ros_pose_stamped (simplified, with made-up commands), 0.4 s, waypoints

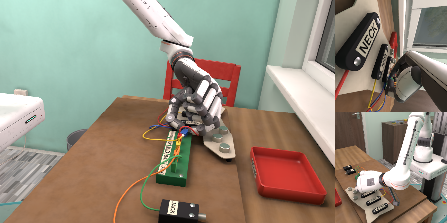R 614 60 806, -27 -74 -62, 92 -38 5, 1, tips 25 49 155, 26 80 157, 9 62 105, -14 57 93, -30 56 84. Base. Camera 645 -515 1106, -12 91 -40, 99 15 6
pose: {position: {x: 0.6144, y: 0.0600, z: 0.8063}, orientation: {x: 0.752, y: 0.492, z: -0.350, w: 0.264}}
gripper: {position: 0.0007}
thumb: {thumb_x: 0.0246, thumb_y: 0.0489, thumb_z: 0.1546}
index: {index_x: 0.0260, index_y: 0.0800, index_z: 0.1567}
middle: {middle_x: 0.0093, middle_y: 0.0618, middle_z: 0.1051}
ring: {ring_x: -0.0139, ring_y: 0.0572, ring_z: 0.0935}
little: {little_x: -0.0303, little_y: 0.0558, little_z: 0.0839}
base: {forward: 0.0000, left: 0.0000, turn_left: 0.000}

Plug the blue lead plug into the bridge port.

pose: {position: {x: 0.6140, y: 0.0606, z: 0.8125}, orientation: {x: 0.752, y: 0.492, z: -0.350, w: 0.264}}
gripper: {position: 0.0000}
thumb: {thumb_x: 0.0256, thumb_y: 0.0581, thumb_z: 0.1512}
index: {index_x: 0.0280, index_y: 0.0700, index_z: 0.1517}
middle: {middle_x: 0.0093, middle_y: 0.0611, middle_z: 0.0963}
ring: {ring_x: -0.0138, ring_y: 0.0571, ring_z: 0.0863}
little: {little_x: -0.0289, little_y: 0.0569, little_z: 0.0769}
base: {forward: -0.0001, left: 0.0000, turn_left: 0.000}
